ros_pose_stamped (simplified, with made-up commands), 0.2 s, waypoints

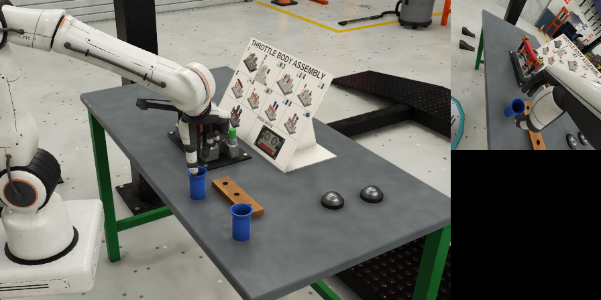R 444 111 113, 1 3 -100, 26 96 3, 66, tips 21 23 176, 34 110 178, 9 110 178, -14 57 93, -30 56 84. Base. Camera 401 -1045 764, 9 87 -48, 99 -10 0
pose: {position: {x: 0.4444, y: 0.1113, z: 0.1127}, orientation: {x: 0.133, y: 0.991, z: 0.017, w: 0.000}}
gripper: {position: 0.0660}
thumb: {thumb_x: 0.0210, thumb_y: 0.0228, thumb_z: 0.1763}
index: {index_x: 0.0338, index_y: 0.1101, index_z: 0.1783}
middle: {middle_x: 0.0091, middle_y: 0.1101, middle_z: 0.1779}
ring: {ring_x: -0.0137, ring_y: 0.0574, ring_z: 0.0935}
little: {little_x: -0.0300, little_y: 0.0557, little_z: 0.0844}
base: {forward: 0.0000, left: 0.0000, turn_left: 0.000}

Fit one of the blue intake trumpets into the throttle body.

pose: {position: {x: 0.4437, y: 0.1132, z: 0.1047}, orientation: {x: 0.133, y: 0.991, z: 0.017, w: 0.000}}
gripper: {position: 0.0661}
thumb: {thumb_x: 0.0209, thumb_y: 0.0227, thumb_z: 0.1767}
index: {index_x: 0.0338, index_y: 0.1103, index_z: 0.1783}
middle: {middle_x: 0.0093, middle_y: 0.1102, middle_z: 0.1781}
ring: {ring_x: -0.0138, ring_y: 0.0575, ring_z: 0.0929}
little: {little_x: -0.0303, little_y: 0.0563, little_z: 0.0838}
